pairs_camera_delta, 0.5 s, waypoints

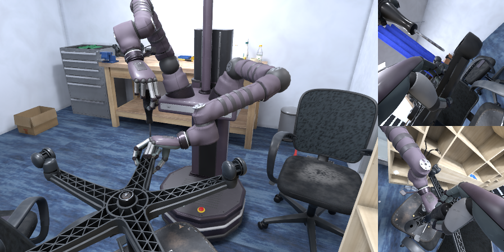R -141 -76 864, -2 91 42, 58 35 -73, 28, tips 18 19 140, 24 61 141, 6 62 141, -9 36 57, -23 36 52. L -155 140 876, -58 81 7, 81 56 14, 44, tips 16 -9 140, 25 -66 141, 5 -70 141, -9 -36 58, -23 -36 52. Camera 1370, 0 -91 -41

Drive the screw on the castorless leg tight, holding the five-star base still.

R: position x=-2 y=+3 z=+1 rotation rx=+0.0 ry=-51.9 rz=-24.7 grip=-15 thumb thumb_x=-2 thumb_y=+26 thumb_z=-7 index index_x=-2 index_y=-13 index_z=-5 middle middle_x=+0 middle_y=-11 middle_z=-5 little little_x=+0 little_y=+0 little_z=+0 | L: position x=+0 y=+0 z=+0 rotation rx=+0.0 ry=+0.1 rz=-0.1 grip=-15 thumb thumb_x=+1 thumb_y=-32 thumb_z=-7 index index_x=-2 index_y=+16 index_z=-5 middle middle_x=+0 middle_y=+17 middle_z=-6 ring ring_x=+0 ring_y=+0 ring_z=+0 little little_x=+0 little_y=+0 little_z=+0
